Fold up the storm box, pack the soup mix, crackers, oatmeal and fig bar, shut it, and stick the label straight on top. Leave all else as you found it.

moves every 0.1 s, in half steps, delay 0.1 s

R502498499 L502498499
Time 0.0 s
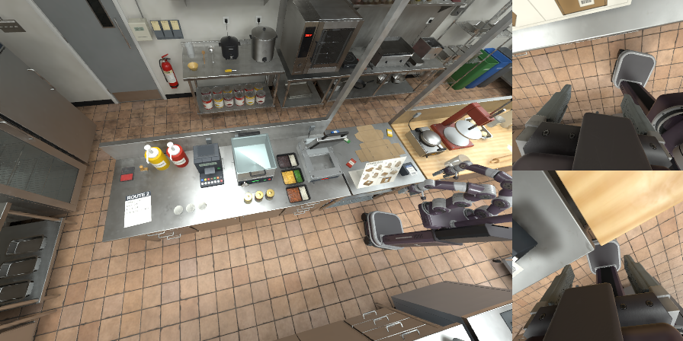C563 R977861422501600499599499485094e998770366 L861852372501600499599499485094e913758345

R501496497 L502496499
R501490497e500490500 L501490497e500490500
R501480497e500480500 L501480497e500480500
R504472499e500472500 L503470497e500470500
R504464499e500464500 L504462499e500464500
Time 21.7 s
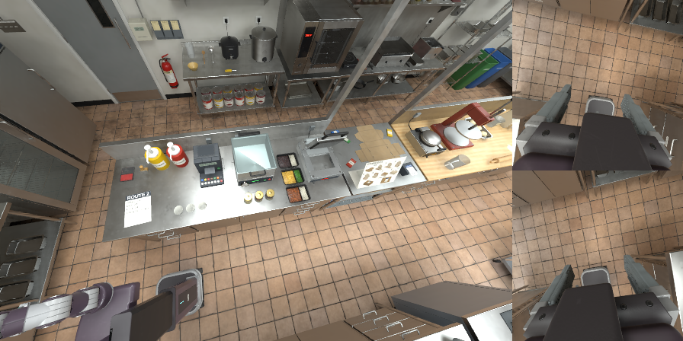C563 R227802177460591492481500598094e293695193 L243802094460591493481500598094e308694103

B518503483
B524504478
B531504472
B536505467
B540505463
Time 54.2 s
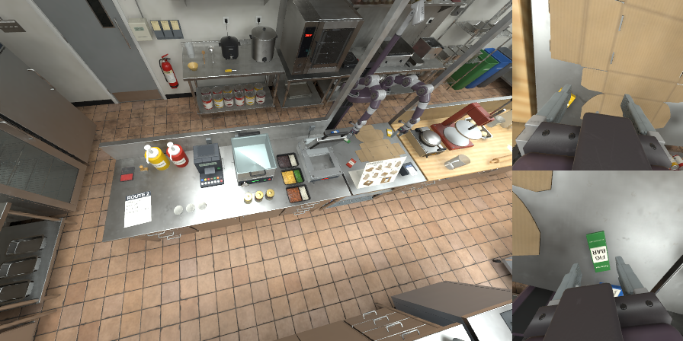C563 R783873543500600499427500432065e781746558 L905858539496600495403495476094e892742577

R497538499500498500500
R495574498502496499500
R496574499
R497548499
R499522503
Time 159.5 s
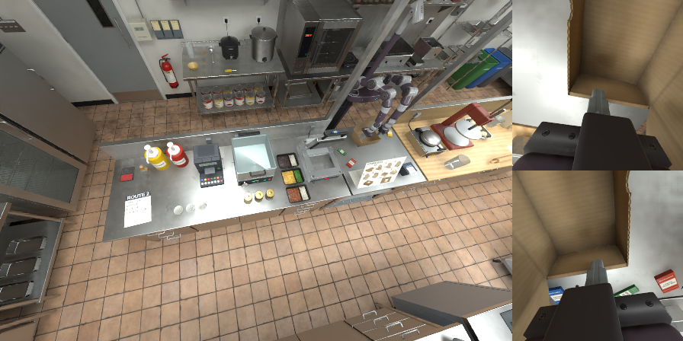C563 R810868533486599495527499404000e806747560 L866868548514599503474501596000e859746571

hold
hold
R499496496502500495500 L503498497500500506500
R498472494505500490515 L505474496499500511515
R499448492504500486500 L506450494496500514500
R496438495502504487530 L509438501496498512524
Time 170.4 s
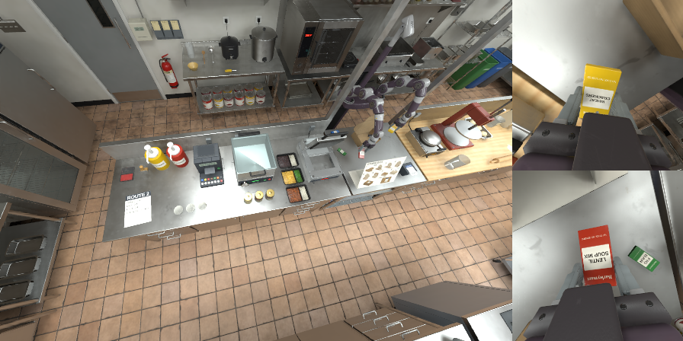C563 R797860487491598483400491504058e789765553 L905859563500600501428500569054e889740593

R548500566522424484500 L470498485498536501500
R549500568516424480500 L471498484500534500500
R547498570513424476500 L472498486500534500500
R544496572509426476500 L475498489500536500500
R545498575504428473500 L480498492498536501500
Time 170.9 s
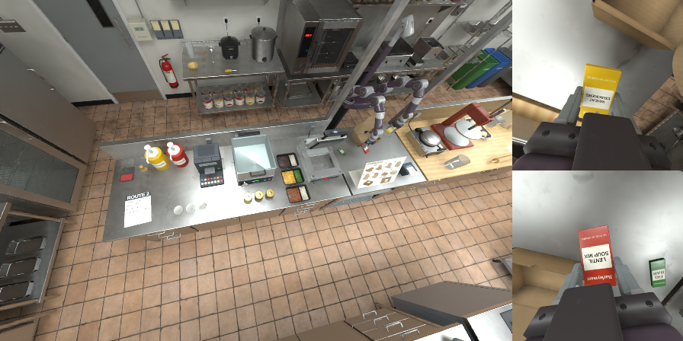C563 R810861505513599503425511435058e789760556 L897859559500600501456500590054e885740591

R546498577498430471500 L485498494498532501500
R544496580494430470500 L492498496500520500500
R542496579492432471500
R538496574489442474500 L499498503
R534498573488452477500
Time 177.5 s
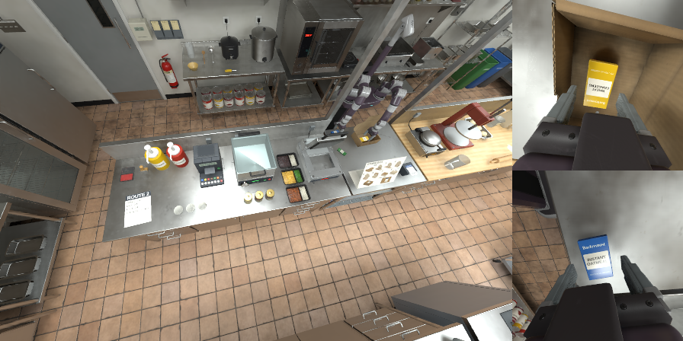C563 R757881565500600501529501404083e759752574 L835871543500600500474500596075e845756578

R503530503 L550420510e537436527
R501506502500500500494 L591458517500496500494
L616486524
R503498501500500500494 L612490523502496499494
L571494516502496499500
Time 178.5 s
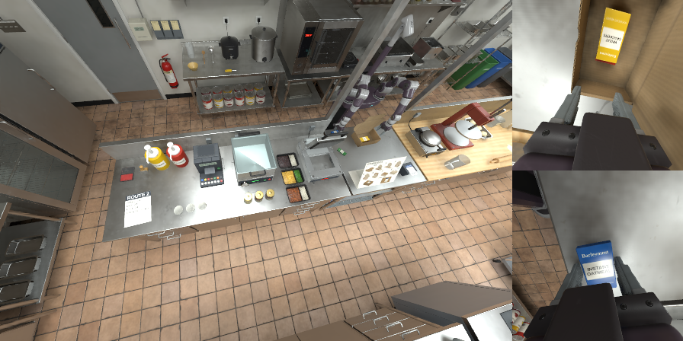C563 R757887566500600500530500404061e760760575 L859856547500600500471500596061e861741586

hold
R501492502500500500494 L507498502500498500500
R501460502 L532498500496482499500
R502426499 L563498498494466500496
R508408491 L596496497492458501500
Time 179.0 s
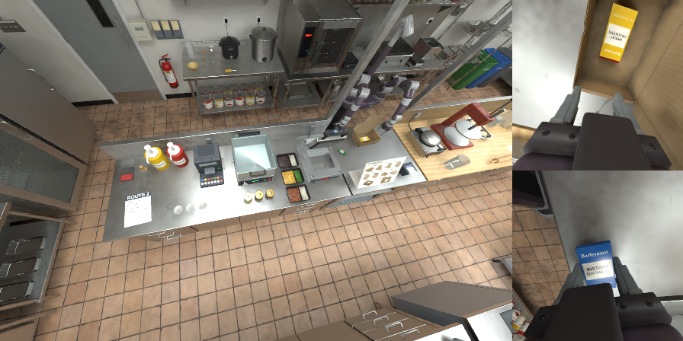C563 R757881565500600500530500404055e760757576 L863856547500600499463501593059e863741586

R515410482 L619496495491456499496
R521420469 L635496492491456499500
R526434457 L643496491493456498496
R535458437 L639496492493456498500
R547478416 L629496494492456496496
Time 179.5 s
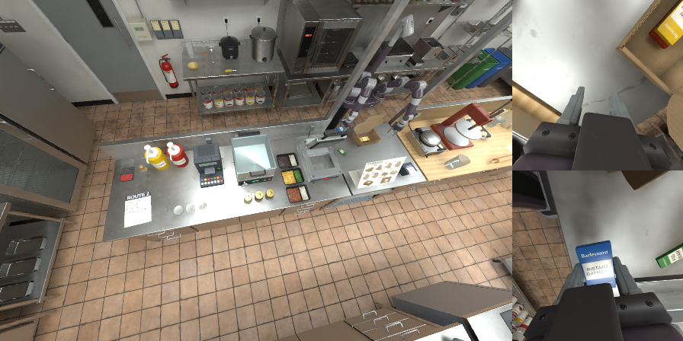C563 R761863559500600500529500404055e765740584 L892856545501600493433506574049e880741588

R557488402499502498500 L608496495492456496500
R564490396 L585496496492458496496
R564490408497502499500 L548496498495472498500
R565492431497502499500 L517496500
R574496470
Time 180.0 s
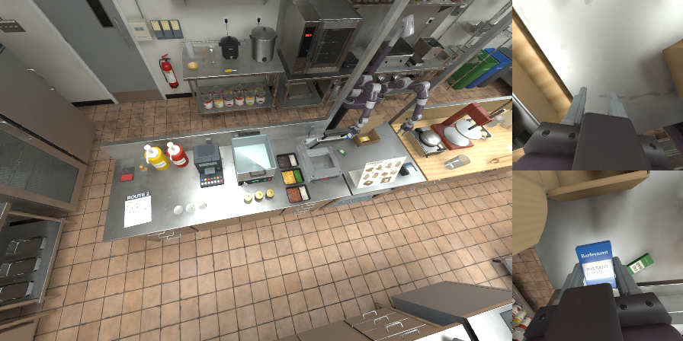C563 R775859535499600501528501404055e774744574 L916855543505599488412510546041e892744590

R588498504
R606498525
R621498532499502498500
R631500535
R633502535
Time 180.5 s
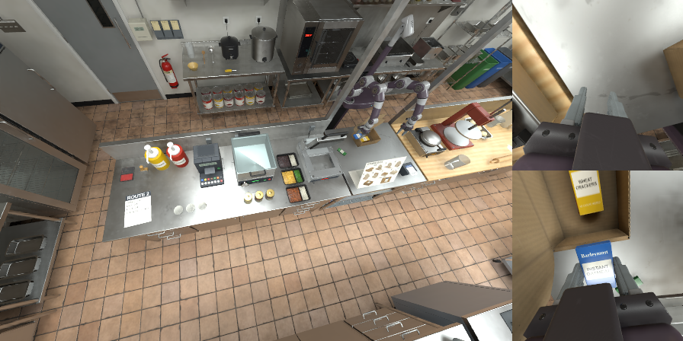C563 R803859535499600499527500404055e788745575 L916855543506599488411511545041e892744590

R626502533
R615500532501502496500
R595500529
R572506524
R541530514501500497500
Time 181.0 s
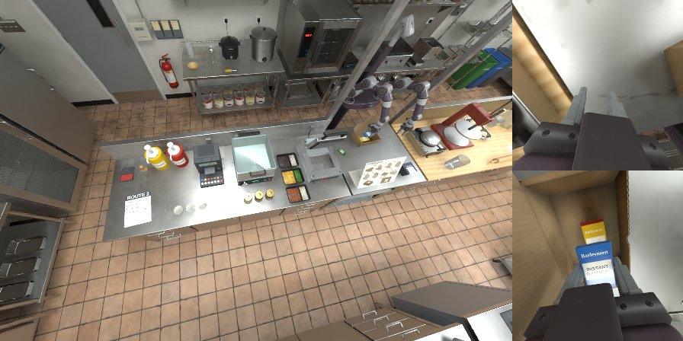C563 R832860543499600499526500403055e805748579 L917855543506599488411511545041e892744590

R515556506
R499572503
R497570503
R497552503
R497530503
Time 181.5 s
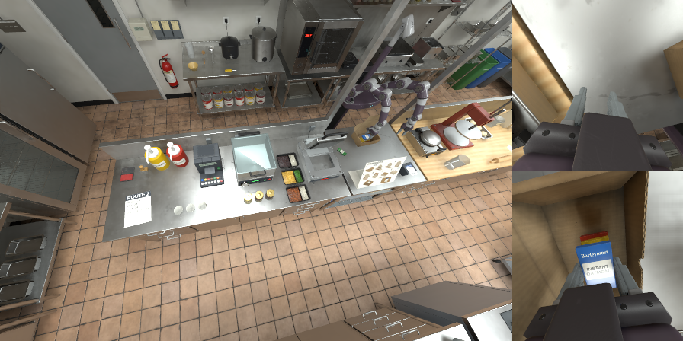C563 R835875544500600501526501403055e811759576 L917855543506599488411511545041e892744590

R499514503
R497510503e499516503 Le499500498
hold
R496500501500500500520
R498498501
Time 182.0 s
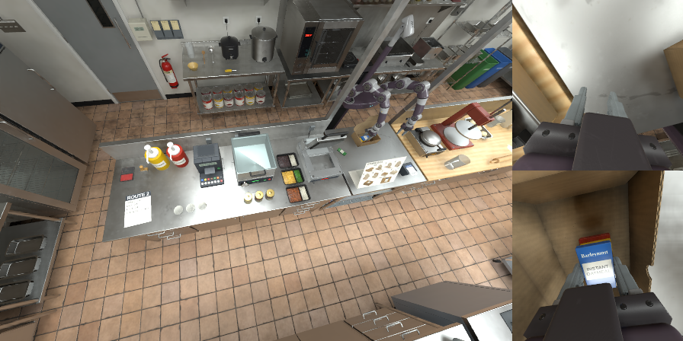C563 R835879544500600500526500403055e811763575 L917855543506599488411511545041e892744590

hold
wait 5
R496498501 L494496502
hold
R496498501
hold
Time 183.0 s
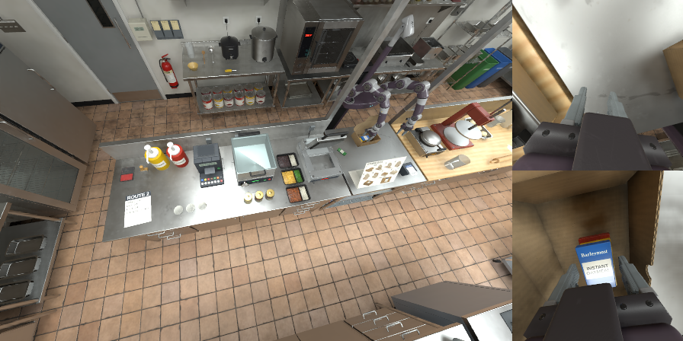C563 R835879544500600500526500403075e811763575 L916855543506599488411511545041e892744590

hold
R498460501
R497422499
R497402499
R490410497500504500500
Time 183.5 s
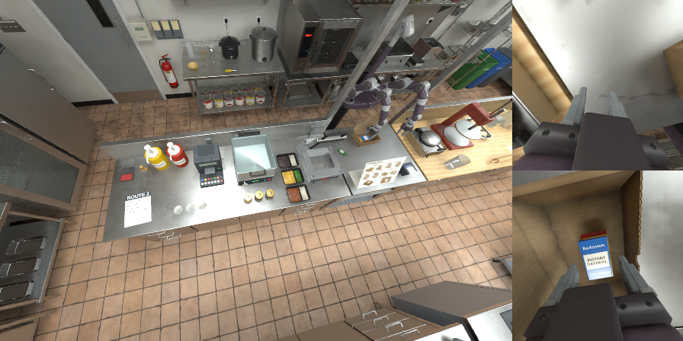C563 R835869543500600500526499403075e809757577 L916855543506599488411511545041e892744590

R463446479500520500500 L496498501
R426490458502538499497
R390518438503546501500
R367524427501548502500
R358526424499550503500
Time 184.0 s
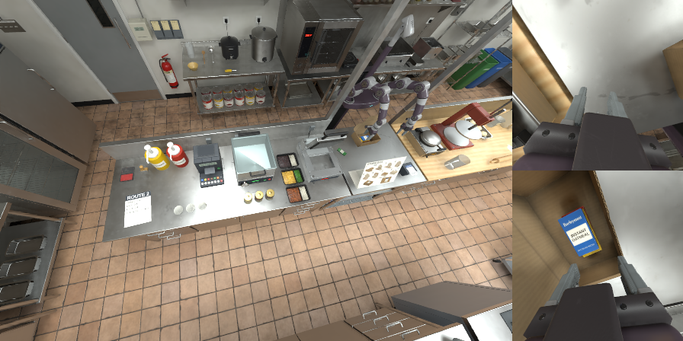C563 R819862533500600500500500400072e800750575 L916855543506599488411511545041e892744590

R361522427498548501497
R372520434498544501500
R384520438499540503500
R386520440499538503500
R391518440499536503497
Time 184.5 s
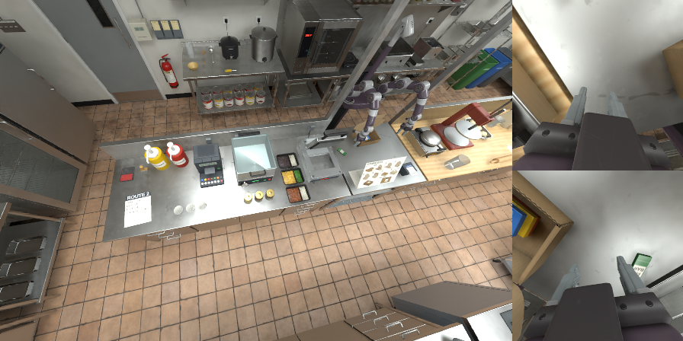C563 R786868515501600501461501408069e781758563 L916855543506599488411511545041e892744590

R394518443499536503500
R402516449499536503500
R418512458498536501500
R438510468498536501497
R464504483499524503500
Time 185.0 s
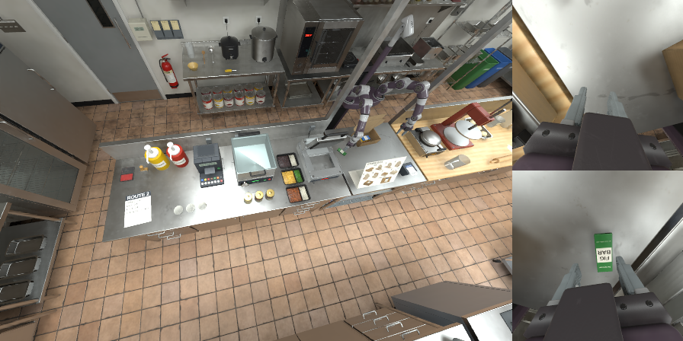C563 R762872502501600501434501425063e767768555 L916855543506599488411511545041e892744590

R487500494
hold
R501498502498500501500
hold
hold
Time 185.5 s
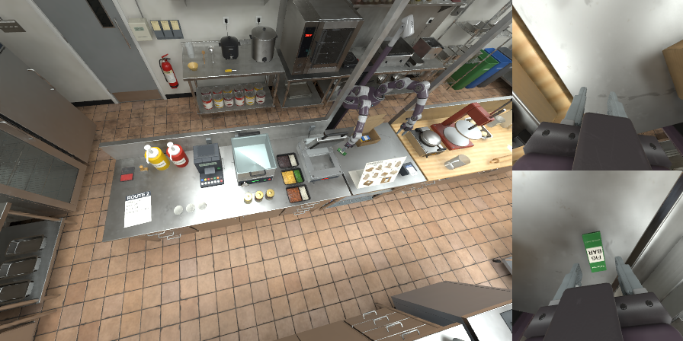C563 R759873500500600500428500430063e765771554 L916855543506599488411511545041e892744590

hold
hold
R501498504
R503498503
hold
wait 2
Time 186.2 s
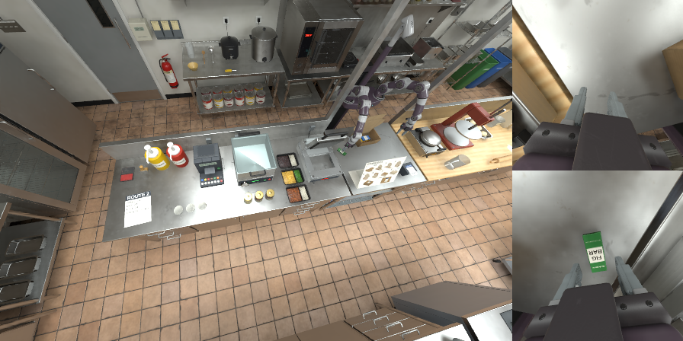C563 R760873500500600500428500430063e765771554 L916855543506599488411511545041e892744590

R504536505
R507572508500500500503
R506572506
R503546503
R501520502
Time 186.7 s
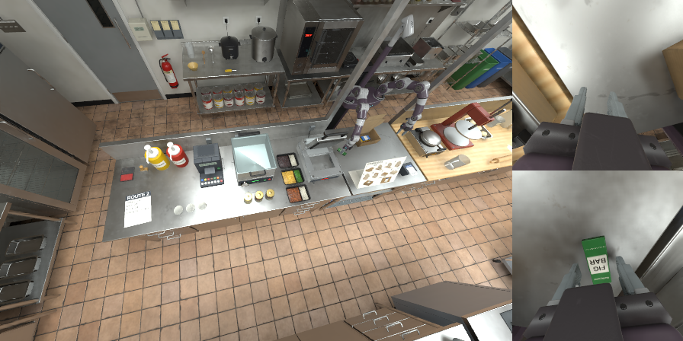C563 R761885501500600500428500430066e765779552 L916855543506599488411511545041e892744590

hold
hold
R501498502500500500494
hold
R501500502500500500494
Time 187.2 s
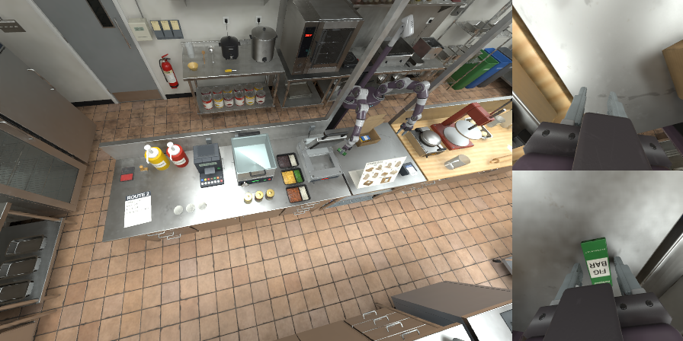C563 R761886501500600500428500430060e765781552 L916855543506599488411511545041e892744590

R499498503
R499498503498500501494
hold
R501498502500500500494
hold
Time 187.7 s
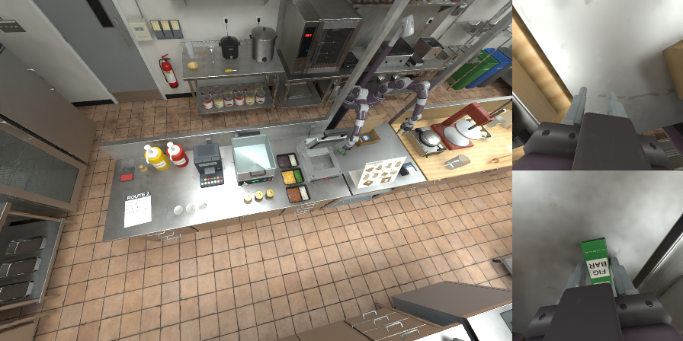C563 R761887501500600500428499430042e765781552 L916855543506599488411511545041e892744590

R499498503500500500494
hold
R499498503500500500494
R501498502
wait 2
R501460502
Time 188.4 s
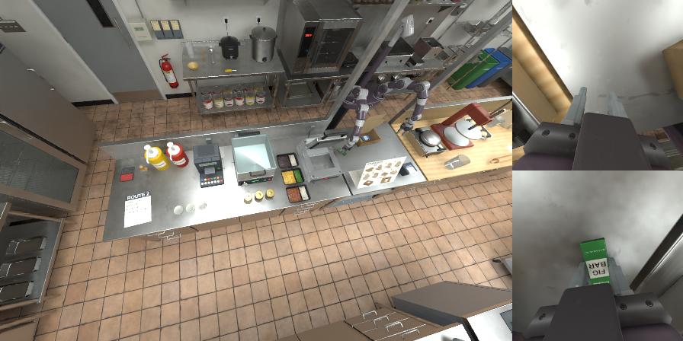C563 R761887501500600500428500430039e765781552 L916855543506599488411511545041e892744590

R501420504
R504398507
R510398509
R515406512
R522422516502498499500
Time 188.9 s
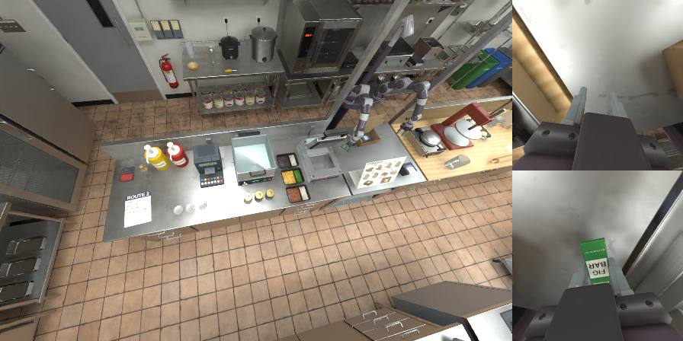C563 R762866502499600499428499430039e766766556 L916855543506599488411511545041e892744590

R546454529502482499500
R577482545502462499500
R604498562500452500500
R621498570500452500500
R629498574502452499500
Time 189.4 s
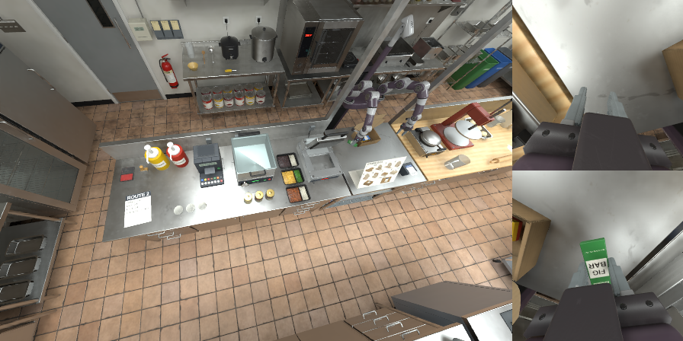C563 R780859512499600499449499414039e775754563 L916855543506599488411511545041e892744590

R630500576501450497500
R630500576501450497500
R630500576501450497500
R630500576502450499500
R625500573502452499500
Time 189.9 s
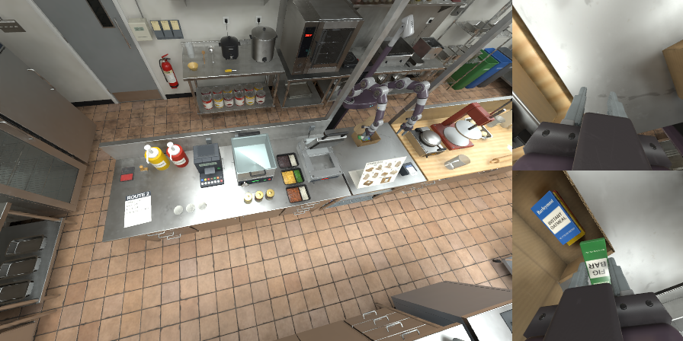C563 R814859531499600499491499400039e793749572 L916855543506599488411511545041e892744590

R608502567501452497500
R584510554501454497500
R548548534501470497500
R516584516
R499574504499498498500
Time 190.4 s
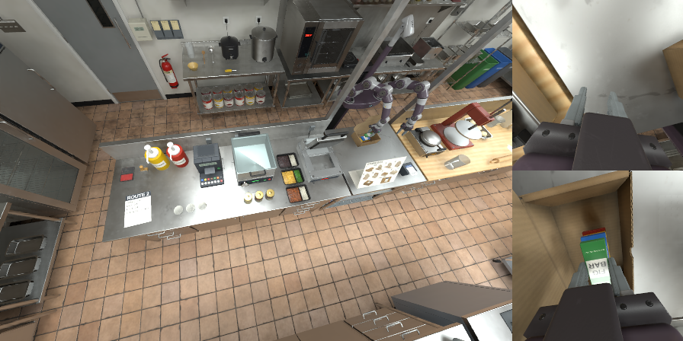C563 R835866544499600500525500403039e808752579 L916855543506599488411511545041e892744590

R498540501
R498516501
R497508503
hold
R498502501500500500520
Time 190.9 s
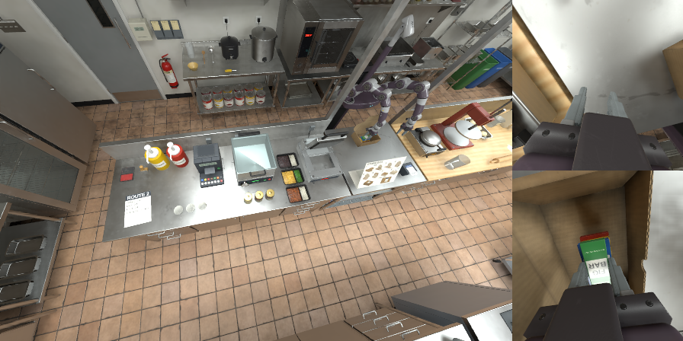C563 R835875544500600500526500403039e811760576 L916855543506599488411511545041e892744590

hold
hold
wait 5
R496498501
hold
R496498501
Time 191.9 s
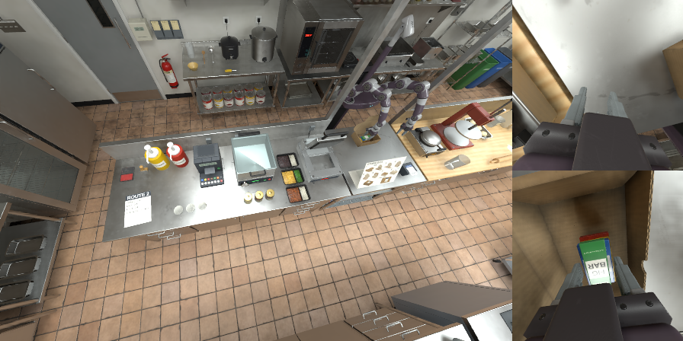C563 R835875544500600500526500403059e811760575 L916855543506599488411511545041e892744590

hold
hold
R498494501 L499494503
R498482501e497490503 L499482503e501486497
R497466503e497474503 L498466501e499470498
R497452503e497458503 L496452501e498458501
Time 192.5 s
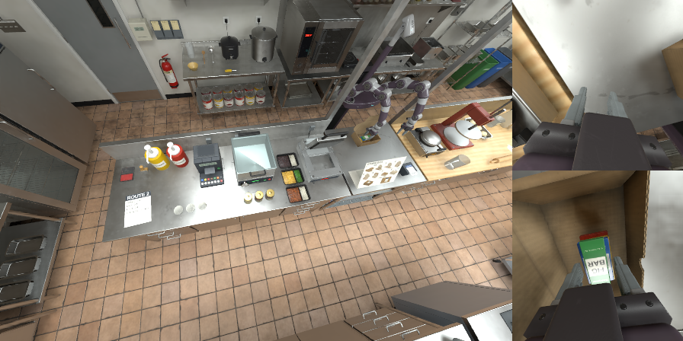C563 R835873544500600500526500403059e810759576 L916853543506599488411511545041e892743590

R497452503e498458501 L497452503e499458503
R498456501e499460498 L497454503e500460500
R498458501e501462497 L499458503e500462500
R498460501e499462498 L498460501e500464500
R497464503e499466498 L498462501e499466498
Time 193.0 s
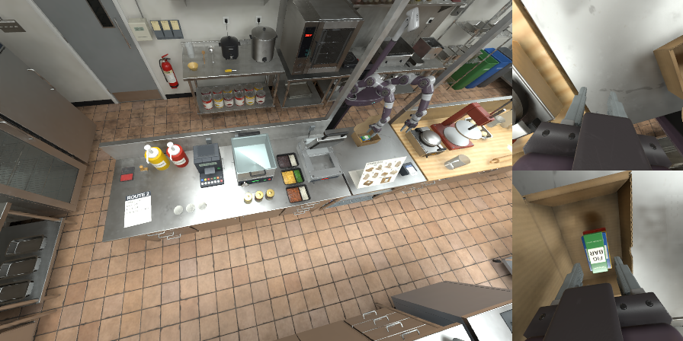C563 R835861544500600500526500403059e810748576 L916841543506599488411511545041e892732590

R497464503e499466498 L496462501e499466498
R499464503e499466498 L497462503e499466498
R498468501e501470497 L497468503e501470497
R498480501e502480495 L498480501e504478492
L498492501
